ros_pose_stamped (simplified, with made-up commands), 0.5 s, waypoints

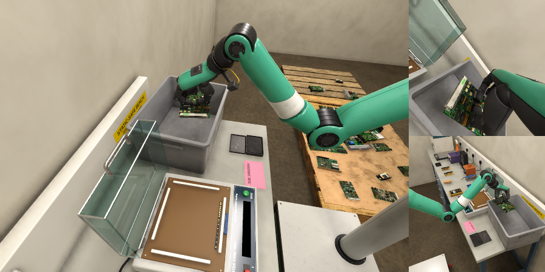R 785 -75 242, 1 -32 -95, 100 9 -2, 5, tips 24 39 133, 28 74 136, 8 56 79. Camera 672 499 652, 9 -71 -70, -99 -16 4
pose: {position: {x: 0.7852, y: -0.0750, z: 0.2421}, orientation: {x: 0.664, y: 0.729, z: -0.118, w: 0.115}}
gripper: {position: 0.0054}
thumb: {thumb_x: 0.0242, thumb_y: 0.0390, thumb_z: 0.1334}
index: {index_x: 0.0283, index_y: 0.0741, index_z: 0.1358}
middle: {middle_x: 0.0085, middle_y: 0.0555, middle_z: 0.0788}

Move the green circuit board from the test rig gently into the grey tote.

pose: {position: {x: 0.8464, y: -0.1617, z: 0.2028}, orientation: {x: 0.726, y: 0.667, z: -0.131, w: 0.101}}
gripper: {position: 0.0000}
thumb: {thumb_x: 0.0272, thumb_y: 0.0540, thumb_z: 0.1255}
index: {index_x: 0.0297, index_y: 0.0604, index_z: 0.1285}
middle: {middle_x: 0.0085, middle_y: 0.0556, middle_z: 0.0787}
